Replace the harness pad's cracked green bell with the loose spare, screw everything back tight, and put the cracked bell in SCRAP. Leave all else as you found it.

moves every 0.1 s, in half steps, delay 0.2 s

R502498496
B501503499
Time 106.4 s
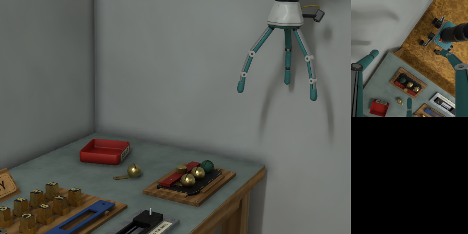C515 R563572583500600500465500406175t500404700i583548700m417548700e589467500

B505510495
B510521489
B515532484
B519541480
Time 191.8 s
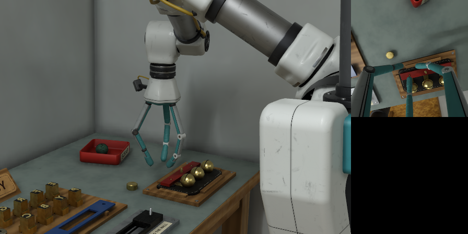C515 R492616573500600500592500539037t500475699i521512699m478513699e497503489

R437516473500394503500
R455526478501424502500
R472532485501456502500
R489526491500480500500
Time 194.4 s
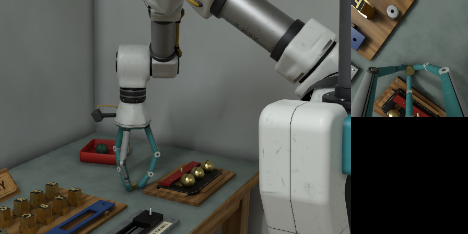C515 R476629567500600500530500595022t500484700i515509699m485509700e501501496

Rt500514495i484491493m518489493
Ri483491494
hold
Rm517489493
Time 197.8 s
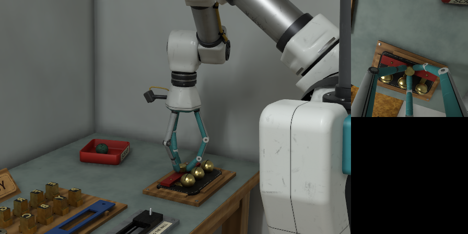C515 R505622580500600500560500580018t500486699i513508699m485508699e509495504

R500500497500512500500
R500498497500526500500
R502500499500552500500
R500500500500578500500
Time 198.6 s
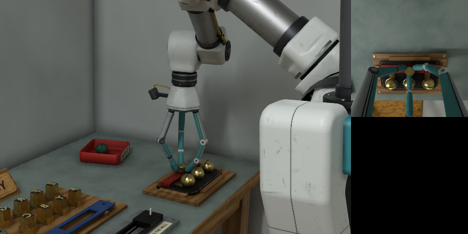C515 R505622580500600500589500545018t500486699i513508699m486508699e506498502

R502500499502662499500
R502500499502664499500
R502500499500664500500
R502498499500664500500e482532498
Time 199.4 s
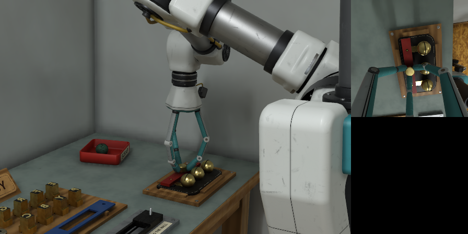C515 R506622581500600500531500405018t500486699i513508699m486509699e494511496

R502498496500666500500e502502510
R502500496500666500500i482494493m517488492e497510507
R500500497500664500500e502502510
R500500497499664498500e499506506
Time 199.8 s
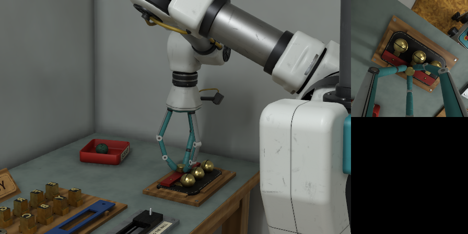C515 R506622580500600500446500416018t500486699i513508699m486508699e494512496

R500498497499664498500e500504507
R500498497500664500500e501504509
R500498497500664500500e497510507
R499498496500664500500e501502504
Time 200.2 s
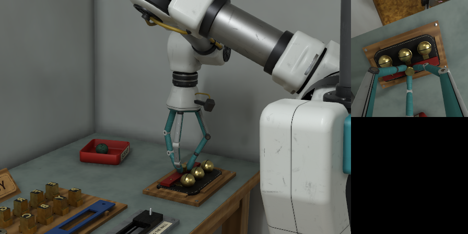C515 R506622580500600499401500488018t500486699i513508699m486508699e494512496

R499498498500664500500e499506506
R498498497500664500500e504498509
R499498498500664500500e499506506
R499498498500658500500
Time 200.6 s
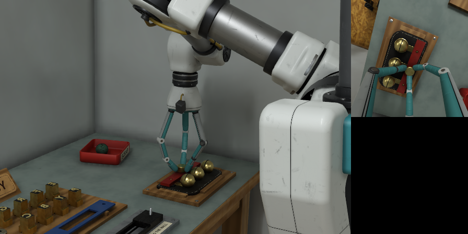C515 R506622580500600499427500568018t500486699i513508699m486508699e494512496

R500498497502616499500
R500498497502568499500
hold
hold
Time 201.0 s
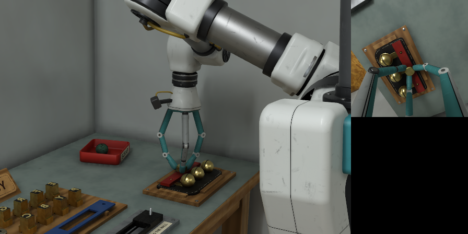C515 R506622580500600500495500600018t500485699i513508699m485508699e493514495

hold
hold
R500500497500490500500t500508498i487495496m514492495e505496511
R500498497500472500500t500503499i496498499m505497499
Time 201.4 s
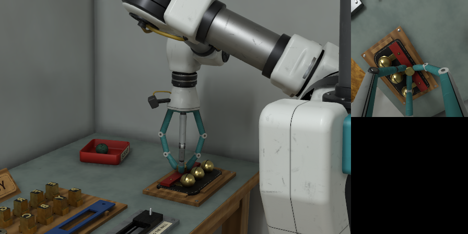C515 R506622580500600500502500600018t500485699i513508699m485508699e492515494

R502498499500432500500t500499500i501500500m499500500
R502496499500394500500t500499500i501500500m499501500e519474516
R500494497500364500500t500499500i501501500m499501500
R500492497500350500500t500498500i502501500m498502500
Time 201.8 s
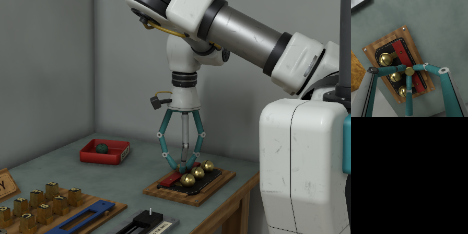C515 R506622580500600500483500598021t500484699i515509699m484508699e493513495

R500492497498344501500t500497500e533458526
R500494497500342500500t500498500e538456530
R499496498498342501500t500498500
R500498497500342500500i501500500
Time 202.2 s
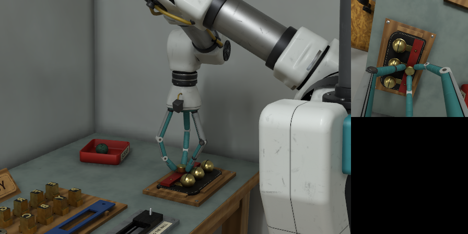C515 R506622580500600499418500557026t500481699i516510699m482510699e497508497

R499496498500342500500e547456536
R500496497500342500500t500499500i501500500m500501500
R500496497500342500500i501500500
R500496497500342500500
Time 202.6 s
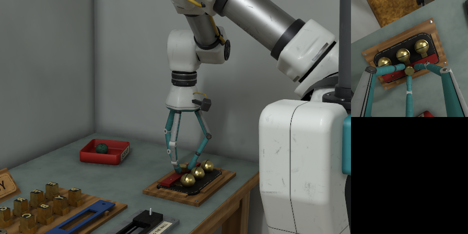C515 R506622580501600499403500476028t500479699i517510699m482510699e503500501

R498496497501342502500
R498496497500344500500e545474532
R500496497500344500500e529486524
R500496497500342500500e506502513
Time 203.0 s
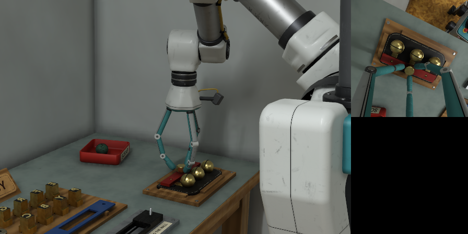C515 R506622580501600500454500411029t500479699i518510699m482511699e512493506

R500498497500342500500e500504507
R500498497500342500500e500504507
R502498496500342500500e501504509
R500496497500342500500e501504509
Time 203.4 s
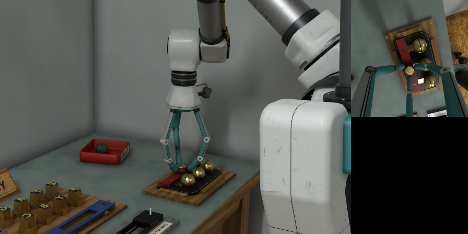C515 R506622580501600500535500406029t500479699i518510699m482511699e515490508

R500496497500342500500e501504509
R500496497500342500500e502504510
R500498497500342500500e499506508
R502500496500342500500e500508510
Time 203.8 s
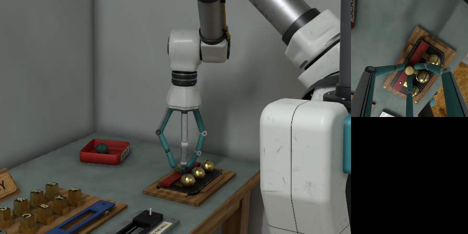C515 R506621580500600501594500465029t500479699i518510699m482511699e515490508

R502502496500342500500e511502519
R500502497500350500500
R502500499500390500500
R502498499500436500500m498501501
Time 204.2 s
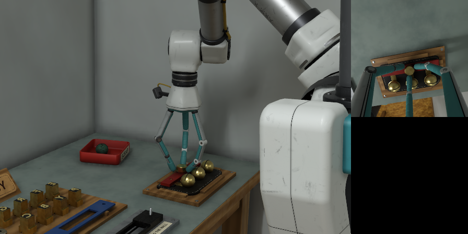C515 R506622580500600500589500547028t500479699i518510699m483510699e516490508

hold
Rm499500500
hold
hold
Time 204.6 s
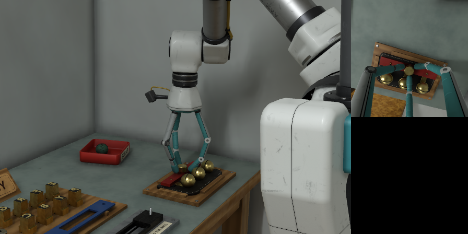C515 R506622580500600500565500576029t500479699i518510699m481511700e520488511

Rt500503500i498499500m502499500
R500498497500508500500t500505500i497498500m504498500
R500498497500526500500t500505500i497498500
R500498497500552500500t500505500i497498500m504498500
R500496497500590500500t500499500i496498500m504498500e452530477
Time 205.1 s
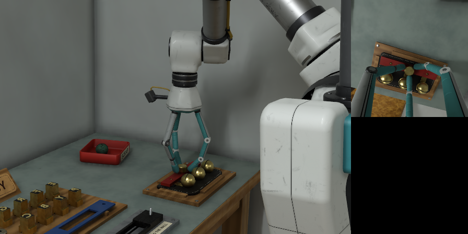C515 R506622580500600500565500576025t500482699i516509699m483510699e520488511

R500498497500624500500t500501499i500501500m500499500
R500498497500646500500t500507498i493498498m506495498
R499498496503656500500t500513496i488494495m511491495
R499496498503660500500t500511497
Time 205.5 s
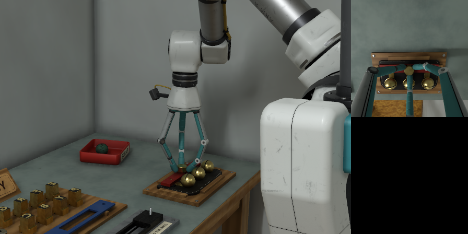C515 R506622580500600500589500545021t500482700i515508700m486509700e515491508

R502496499502660499500i489493496
R502496499500662500500m511493496
R502496499500662500500t500510497i489492496m512493496
R502496499502662499500
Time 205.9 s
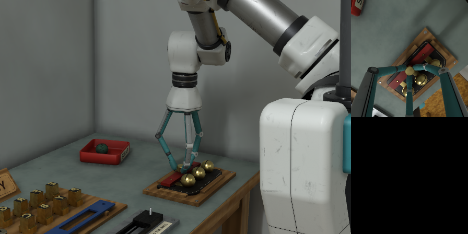C515 R506622580500600500593500463019t500484699i514508699m486508699e504499502

R502496499502662499500
R502496499502662499500e466552487
R500496497500662500500t500511496i487491494m514491494
R500496497500662500500t500512496i485489494m515490494e490522502
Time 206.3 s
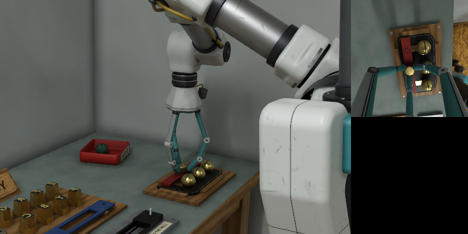C515 R506622580500600500532500405019t500485699i514508699m486508699e497507497

R500496497500662500500t500511496i486490494m513491494e493516505
R500496497500662500500t500509497i488492495m511492495e503500508
R502496496500662500500m510493496e499506506
R500496497500662500500i488493496e501504509
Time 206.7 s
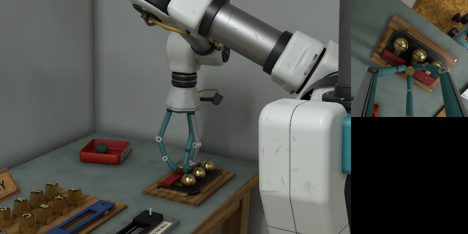C515 R506622580500600500448500415018t500485699i515508699m487508699e494512496

R500496497500662500500e501504509
R500496497500662500500e497510507
R500496497500662500500e504498509
R500496497500664500500
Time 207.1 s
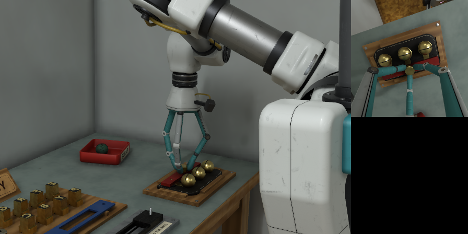C515 R506623580500600500401500484019t500484699i515508699m487508699e494512496

R500496497500664500500e504498509
R500496497500664500500e499506506
R499496496500654500500
R500496497500614500500
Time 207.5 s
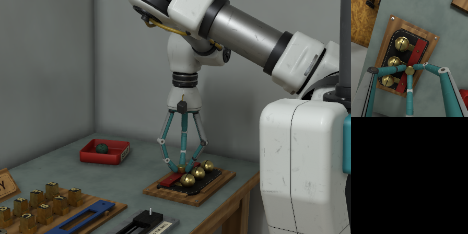C515 R506623580500600500425500566019t500484699i515508699m487508699e494513496

hold
hold
R500496497500510500500
hold
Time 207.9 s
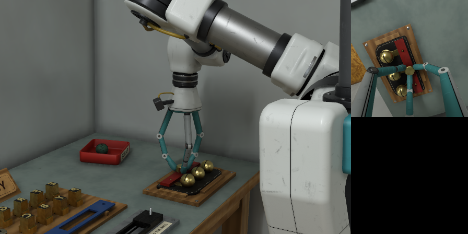C515 R506623580500600500483500598019t500484699i515508699m487508699e493514495

hold
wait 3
Rt500509498i488492495m509492496
R500494497
hold
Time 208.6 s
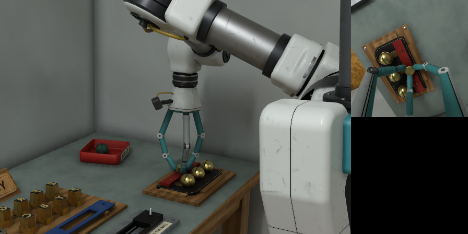C515 R506623580500600499487501599019t500484699i515508699m487508699e492515495

hold
R500494497500488500500t500505499i494496498m505496498e506494508
R500494497500470500500t500500499i499500500m500501500
R500494497500430500500t500499500i501500500m499501500
R500492497501390502500t500499500i502500500m499501500e520470515
